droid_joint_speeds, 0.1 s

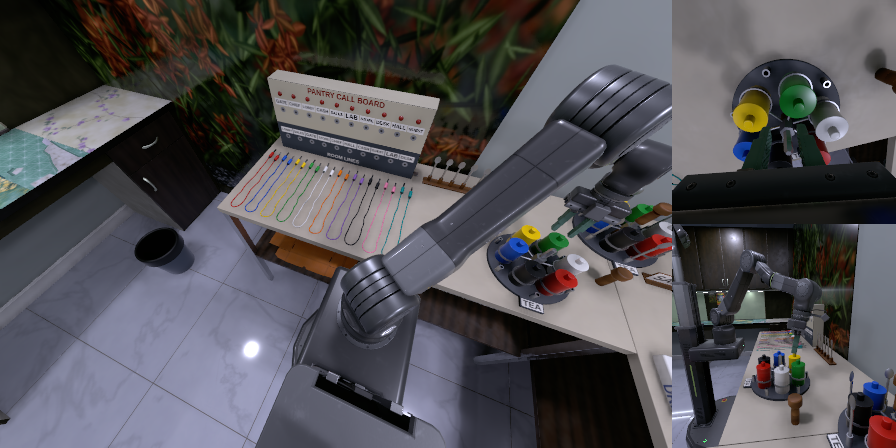R joints 40 57 52 -5 81 -25, 478 -466 148, -19 5 -98, -25 -97 0, 31. Torso joints 469. Base. Camera -101 24 699, 53 21 -82, 37 -93 0

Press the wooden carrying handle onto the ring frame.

[0.32, 0.25, -0.53, 0.04, 0.03, -0.22, 0.42, 0.000, 0.000, 0.000, 0.00]
